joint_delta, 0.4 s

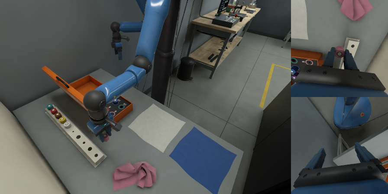R joints -3 -41 137 0 -96 3, 190 -211 132, 0 0 -100, 0 100 0, 94. L joints 35 20 80 0 -100 -100, 474 492 128, 0 0 -100, 91 42 0, 31. Torso joints 845. Base. Camera 474 870 701, -33 -64 -69, -90 43 4

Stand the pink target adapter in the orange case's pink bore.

R502499500500501498500 L518374684500438482469 B500500500
